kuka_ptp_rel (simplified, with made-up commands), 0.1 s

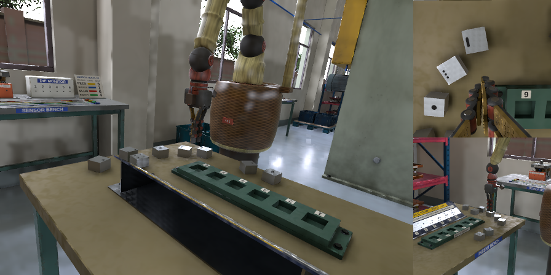R joints -5 26 40 93 1 21 10, 534 41 946, -1 0 -100, 10 100 0, 0. Torso joints 413. Base. Camera 1220 521 1176, -82 -51 -26, -55 83 10

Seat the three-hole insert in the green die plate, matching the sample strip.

PTP_REL {A1 0.34, A2 -0.14, A3 0.11, A4 0.20, A5 -0.12, A6 -0.14, A7 -1.70}
